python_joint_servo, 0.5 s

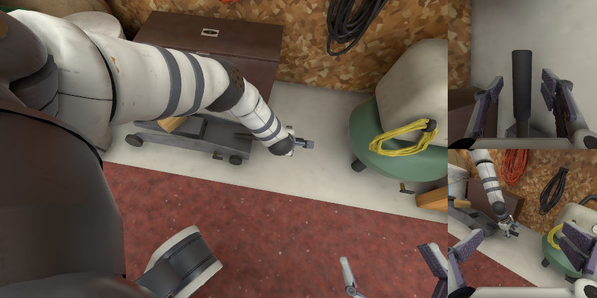R joints 127 44 29 106 79 -58 -37, 454 -84 355, 45 89 -7, 85 -40 34, 120. L joints 103 17 54 47 22 34 54, 628 254 105, 60 20 -78, -53 -63 -57, 66. Torso joints 56. Camera 210 54 768, 26 40 -88, 83 -55 0
right.servo_j([2.221, 0.773, 0.507, 1.843, 1.380, -1.021, -0.639])
right.gripper.move(0.120)
left.servo_j([1.805, 0.302, 0.945, 0.827, 0.389, 0.599, 0.946])
left.gripper.move(0.066)
torso.move(0.056)

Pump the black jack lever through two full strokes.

right.servo_j([2.220, 0.772, 0.507, 1.842, 1.379, -1.022, -0.638])
left.servo_j([1.806, 0.303, 0.945, 0.830, 0.386, 0.601, 0.949])
left.gripper.move(0.028)
